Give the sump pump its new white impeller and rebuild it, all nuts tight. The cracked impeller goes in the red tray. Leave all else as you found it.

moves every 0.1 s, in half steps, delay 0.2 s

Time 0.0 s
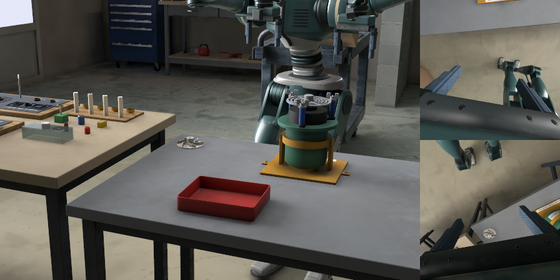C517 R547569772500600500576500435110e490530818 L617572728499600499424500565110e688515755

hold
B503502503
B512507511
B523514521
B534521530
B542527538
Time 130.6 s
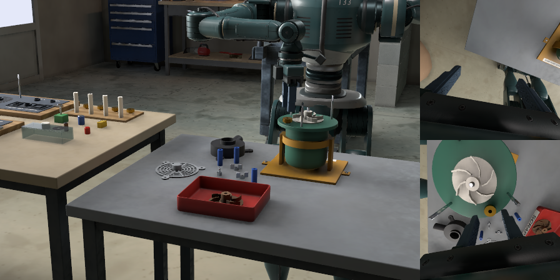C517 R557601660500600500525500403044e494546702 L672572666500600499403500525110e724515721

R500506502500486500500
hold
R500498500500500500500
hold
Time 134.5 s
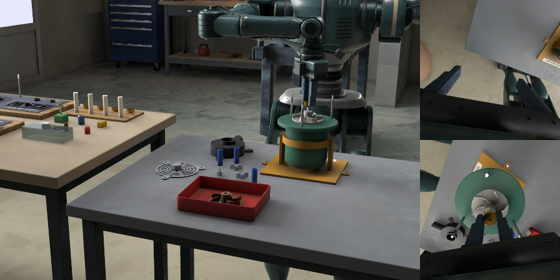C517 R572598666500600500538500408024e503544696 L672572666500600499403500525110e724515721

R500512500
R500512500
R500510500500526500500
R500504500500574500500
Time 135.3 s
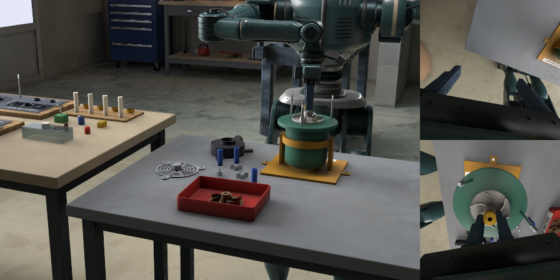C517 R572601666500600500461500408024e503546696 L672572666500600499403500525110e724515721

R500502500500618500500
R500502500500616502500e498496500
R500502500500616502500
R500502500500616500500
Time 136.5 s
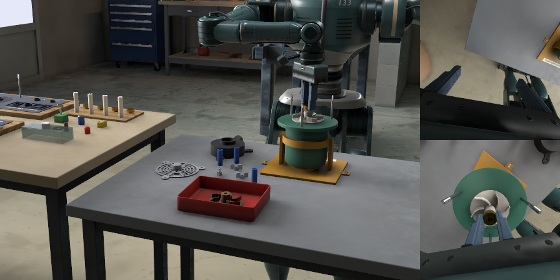C517 R572601666500600500488500599024e503549696 L672572666500600499403500525110e724515721

hold
hold
R500500500500500500511
hold
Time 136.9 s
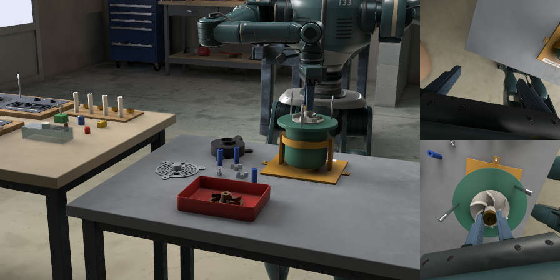C517 R572601666500600500499500600024e503549696 L672572666500600499403500525110e724515721

hold
hold
R500500500500492500500
R500500500500454500500
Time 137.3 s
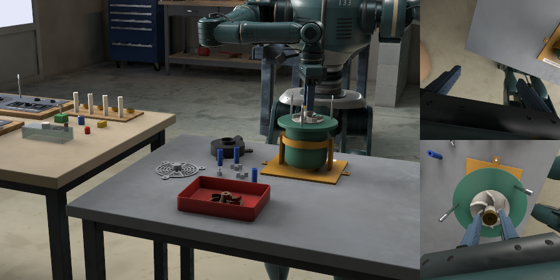C517 R572601666500600500499500600035e503549696 L672572666500600499403500525110e724515721

R500500500500412500500
R500500500500392500500
R500500500500388500500
R500500500500388500500
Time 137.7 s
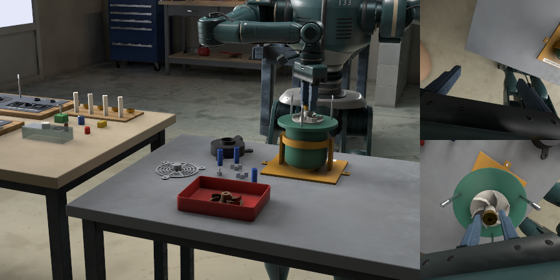C517 R572601666500600500447500585035e503548696 L672572666500600499403500525110e724515721

R500500500500388500500
R500500500500388500500
R500500500500388500500
R500500500500388500500
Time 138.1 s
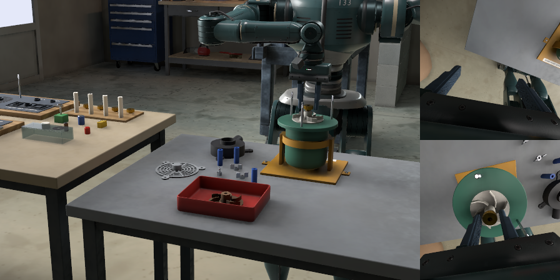C517 R572601666500600500401500516035e503548696 L672572666500600499403500525110e724515721

R500500500500388500500
R500500500500388500500
R500500500502388500500
R500500500502388500500
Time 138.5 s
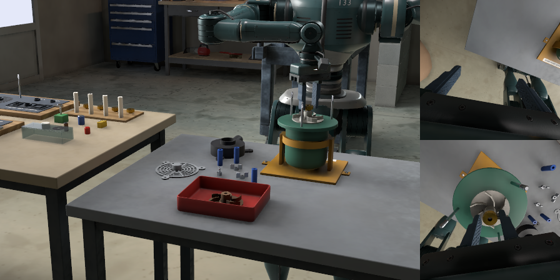C517 R572601666500600500423500437035e503547696 L672572666500600499403500525110e724515721

R500500500500388500500
R500500500500390500500
R500500500500388500500
R500500500500388500500
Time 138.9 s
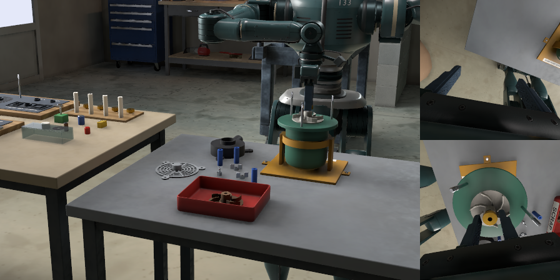C517 R572601666500600500506500400035e503546696 L672572666500600499403500525110e724515721

R500500500500388500500e500492500
R500500500500388500500
R500500500502388500500
R500500500502388500500
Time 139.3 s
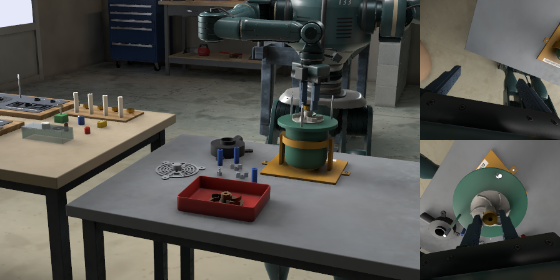C517 R572601666500600499572500431035e503545696 L672572666500600499403500525110e724514721

R500500500500388500500
R500500500500388500500
R500498500500388500500
R500498500500388500500
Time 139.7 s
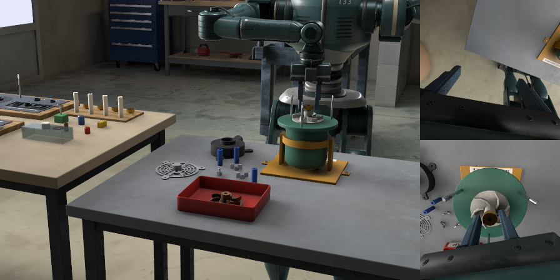C517 R572601666500600500598500519035e503544696 L672572666500600499403500525110e724514721

R500500500500398500500
R500500500500436500500
hold
R500500500500496500500
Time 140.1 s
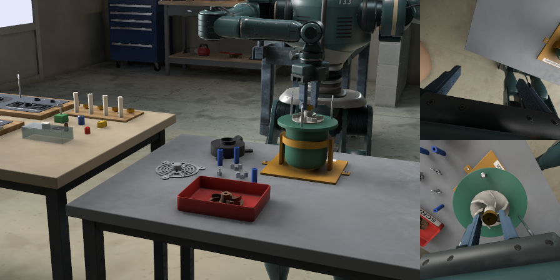C517 R572601666500600500570500571035e503544696 L672572666500600499403500525110e724514721

hold
hold
R500500500500500500465
hold
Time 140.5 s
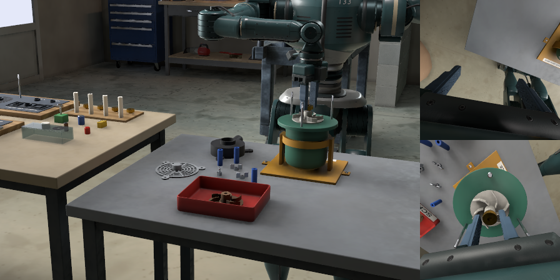C517 R572601666500600500570500571034e503544696 L672572666500600499403500525110e724514721

hold
hold
R500500500500508500500
R500500500500548500500
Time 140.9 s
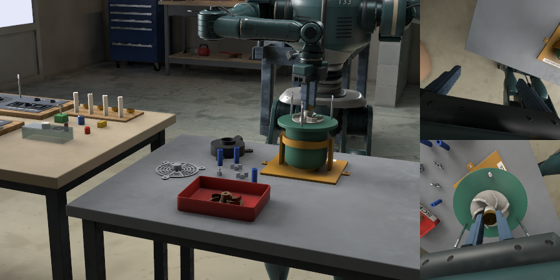C517 R572601666500600500570500571024e503544696 L672572666500600499403500525110e724514721

R500500500500590500500
R500500500500608500500
R500502500500612500500
R500502500500612500500e498496500
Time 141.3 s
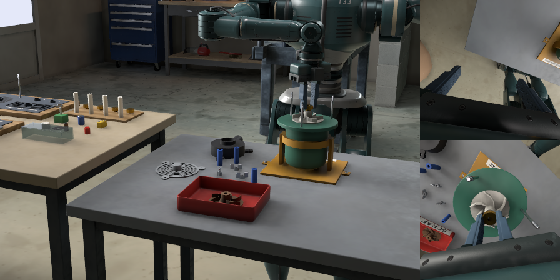C517 R572601666500600500597500524024e503545696 L672572666500600499403500525110e724514721

R500502500500612500500
R500502500500612500500
R500502500500612500500
R500502500500612500500
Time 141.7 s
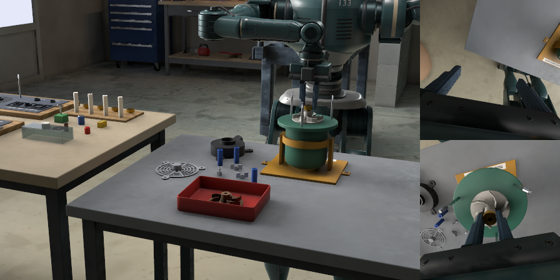C517 R572601666500600500576500435024e503544696 L672572666500600499403500525110e724515721

R500502500500612500500
R500502500500612500500
R500502500500612500500
R500502500500612500500
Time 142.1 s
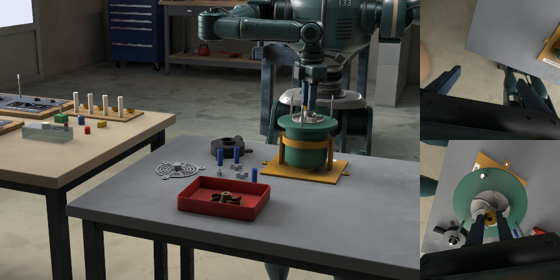C517 R572601666500600500512500401024e503545696 L672572666500600499403500525110e724515721

R500502500500612502500
R500502500500612502500
R500502500500612500500
R500502500500612500500
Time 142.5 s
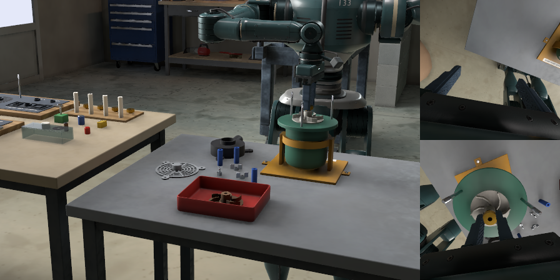C517 R572601666500600500433500425024e503546696 L672572666500600499403500525110e724515721

R500502500500612502500
R500502500500612500500
R500502500498612500500
R500502500500612502500
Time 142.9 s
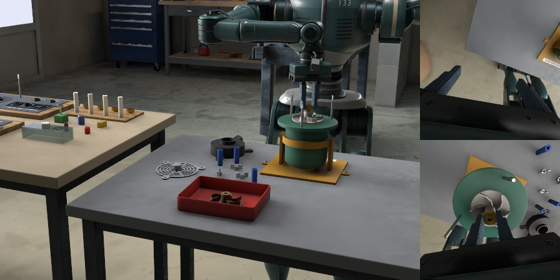C517 R572601666501600500400501500024e503547696 L672572666500600499403500525110e724515721

R500502500500612500500
R500502500500612500500
R500502500500612502500
R500502500500612500500
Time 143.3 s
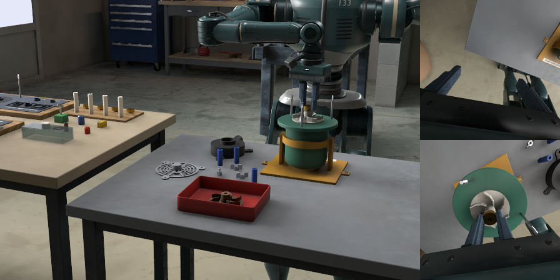C517 R572601666500600500442500582024e503549696 L672572666500600499403500525110e724515721

R500502500500604500500
R500502500500564500500e500496500
R500502500500524500500
hold
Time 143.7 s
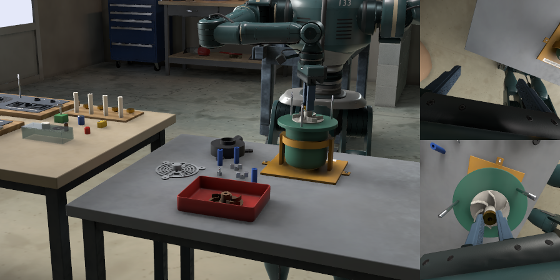C517 R572601666500600500497500600024e503549696 L672572666500600499403500525110e724515721

hold
R500502500500498500511
hold
hold
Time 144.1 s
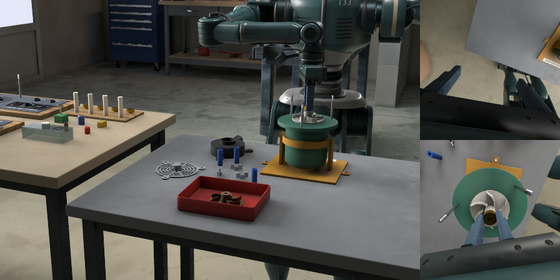C517 R572601666500600500499500600034e503549696 L672572666500600499403500525110e724515721

hold
R502500500500492500500
R500500500500454500500
R500498500500412500500
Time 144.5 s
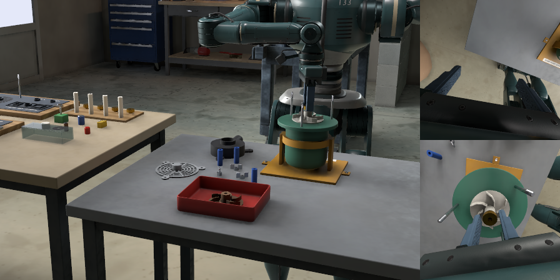C517 R573601667500600500492500600035e503549696 L672572666500600499403500525110e724515721

R500498500500392500500
R500500500500388500500
R500500500500388500500
R500500500500388500500
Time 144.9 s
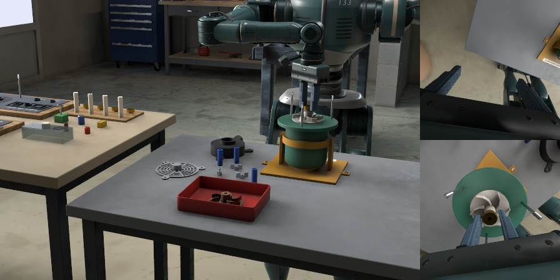C517 R572601666500600500423500564035e503548696 L672572666500600499403500525110e724515721

R500500500500388500500
R500500500500388500500
R500500500500388500500
R500500500500388500500
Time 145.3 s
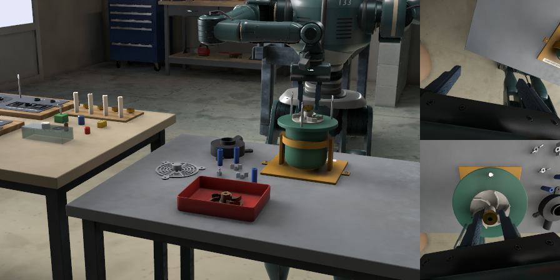C517 R572601666500600500401500485035e503547696 L672572666500600499403500525110e724515721

R500500500500388500500
R500500500500388500500
R500500500502388500500
R500500500502388500500
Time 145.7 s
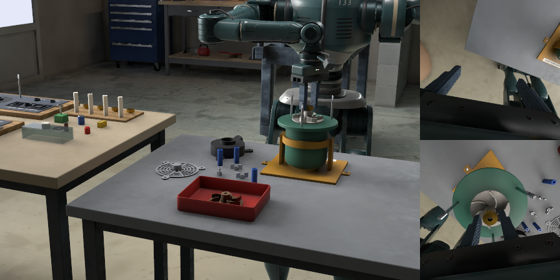C517 R572601666500600500437500422035e503546696 L672572666500600499403500525110e724515721

R500500500500388500500
R500500500500388500500
R500500500500388500500
R500500500500388500500
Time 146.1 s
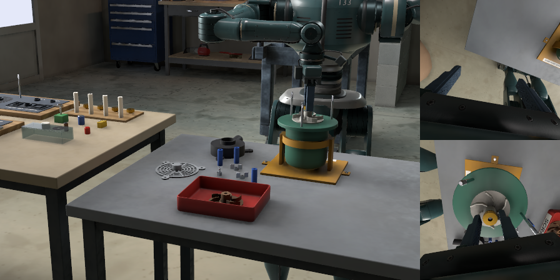C517 R572601667500600500527500404035e503546696 L672572666500600499403500525110e724515721

R500500500500388500500
R500500500502388500500
R500500500502388500500
R500500500500388500500
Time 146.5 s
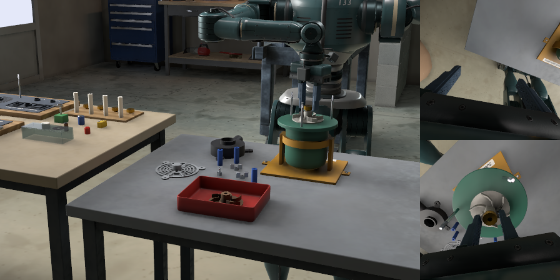C517 R573601667500600500585500448035e503545696 L672572666500600499403500525110e724515721

R500500500500388500500
R498500500500388500500
R500500500500388500500
R500500500500396500500
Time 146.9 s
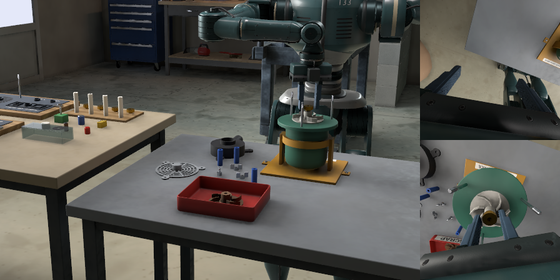C517 R572601667500600500592500539035e503545696 L672572666500600499403500525110e724515721

R500500500500436500500
R500500500500478500500
hold
hold
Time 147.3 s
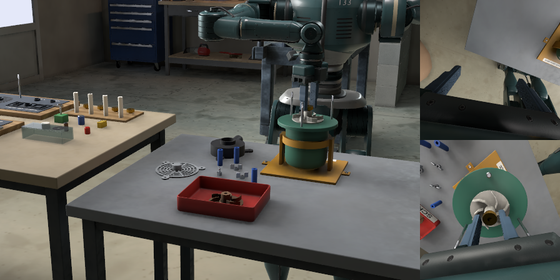C517 R572601667500600500570500571035e503545696 L672572666500600499403500525110e724515721

R500500500500500500465
hold
hold
hold
R500500500500526500500
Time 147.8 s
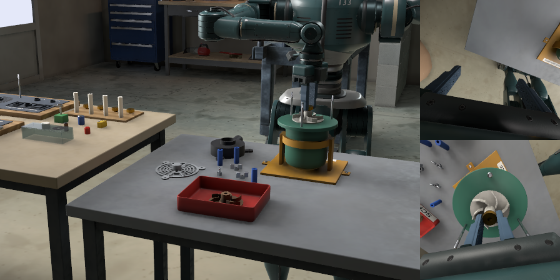C517 R572601666500600500570500571024e503545696 L672572666500600499403500525110e724515721

R500500500500570500500e500496500
R500500500500602500500
R500500500500610500500
R500500500500612500500
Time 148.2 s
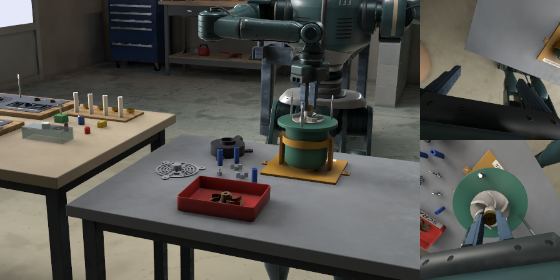C517 R572601666500600500594500534024e503544696 L672572666500600499403500525110e724514721

R500500500500612500500
R500500500500612500500
R500500500500612500500
R500500500500612500500e498494500
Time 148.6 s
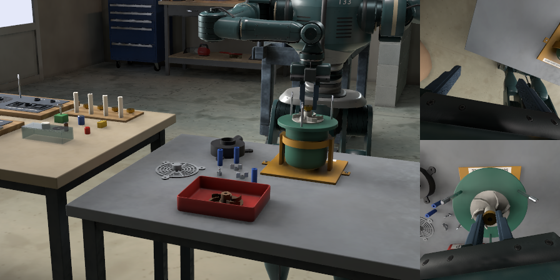C517 R572601666500600500592500462024e503545696 L672572666500600499403500525110e724515721

R500500500500612500500
R500500500500612500500
R500500500498612500500
R500500500500612502500
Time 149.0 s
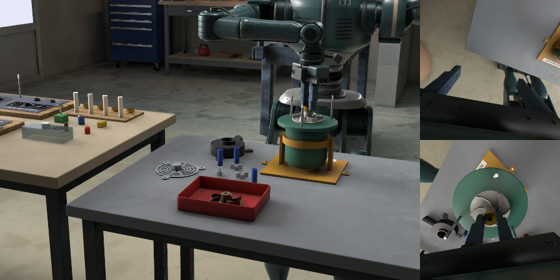C517 R572601666500600500532500405024e503545696 L672572666500600499403500525110e724515721

R500500500500612500500
R500500500500612500500
R500500500500612500500
R500500500500612502500
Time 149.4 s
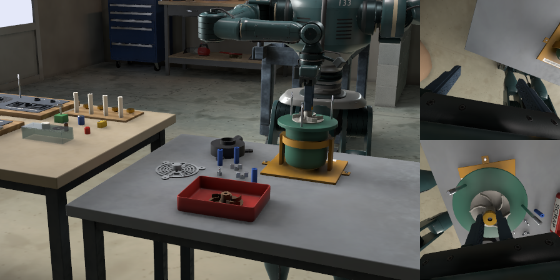C517 R572601666500600500451500413024e503546696 L672572666500600499403500525110e724515721

R500500500500612502500
R500500500500612500500
R500500500498612500500
R500500500498612502500
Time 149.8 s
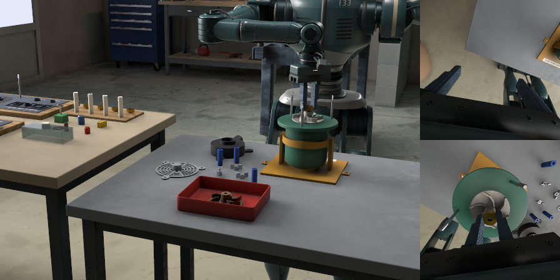C517 R572601666500600500401500490024e503547696 L672572666500600499403500525110e724515721

R500500500500612500500
R500500500500612500500
R500500500500612500500
R500500500500612500500
